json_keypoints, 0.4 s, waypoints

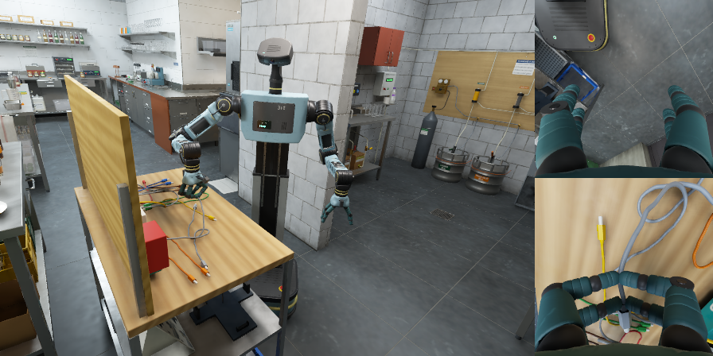R 403 -311 954, -1 0 -100, 87 -50 -1, 0, tips 19 -11 108, 19 2 107, -19 8 108, -19 -9 108. L 272 339 834, 0 0 -100, 0 100 0, 112, tips 19 66 131, 19 -66 131, -19 -66 131, -19 66 131. Base. Camera 1498 46 1540, -92 -4 -39, -6 100 5
{"right": {"points": [404.6, -311.8, 1073.7, 394.6, -306.5, 953.8, 411.9, -316.4, 953.6], "thumb": [18.6, -11.2, 107.7], "index": [18.6, 1.9, 107.5], "middle": [-18.6, 8.4, 108.3], "ring": [-18.6, -9.2, 107.9]}, "left": {"points": [272.0, 339.0, 954.4, 271.8, 405.2, 834.6, 271.7, 273.5, 834.2], "thumb": [18.6, 66.0, 131.1], "index": [18.6, -66.1, 131.1], "middle": [-18.6, -66.1, 131.1], "ring": [-18.6, 66.0, 131.1]}, "base": [0.0, 0.0, 0.000]}

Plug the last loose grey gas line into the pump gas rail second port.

{"right": {"points": [453.9, -342.9, 1081.2, 443.4, -343.9, 961.2, 463.3, -341.3, 961.1], "thumb": [18.6, 1.4, 96.6], "index": [18.6, -15.9, 87.8], "middle": [-18.6, -11.1, 89.1], "ring": [-18.6, 10.7, 89.1]}, "left": {"points": [272.0, 338.0, 954.5, 272.7, 404.5, 834.8, 271.9, 272.8, 834.1], "thumb": [18.6, 66.1, 131.0], "ring": [-18.6, 66.1, 131.0]}, "base": [-0.3, 0.2, 0.000]}
